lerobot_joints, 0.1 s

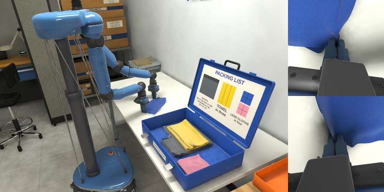R joints -21 -4 91 0 -87 -24, 390 -97 14, 1 0 -100, 71 -71 1, 7. L joints -14 29 46 0 -74 -121, 572 88 13, 2 0 -100, -70 71 -2, 7. Torso joints 787. Base. Camera -82 -1482 850, 30 85 -43, 93 -36 -7
{"right_j1.pos": -20.7, "right_j2.pos": -3.5, "right_j3.pos": 91.1, "right_j4.pos": 0.0, "right_j5.pos": -87.0, "right_j6.pos": -24.3, "right_grip.pos": 7, "left_j1.pos": -14.5, "left_j2.pos": 29.1, "left_j3.pos": 46.2, "left_j4.pos": 0.0, "left_j5.pos": -74.2, "left_j6.pos": -120.9, "left_grip.pos": 8, "t1.pos": 787.1, "forward.pos": 0.0, "left.pos": 0.0, "turn_left.pos": 0.0}

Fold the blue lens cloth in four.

{"right_j1.pos": -20.2, "right_j2.pos": -3.0, "right_j3.pos": 89.7, "right_j4.pos": -0.1, "right_j5.pos": -86.6, "right_j6.pos": -24.7, "right_grip.pos": 7, "left_j1.pos": -14.5, "left_j2.pos": 30.3, "left_j3.pos": 43.2, "left_j4.pos": 0.2, "left_j5.pos": -73.0, "left_j6.pos": -120.9, "left_grip.pos": 7, "t1.pos": 786.3, "forward.pos": 0.0, "left.pos": -0.2, "turn_left.pos": 0.0}
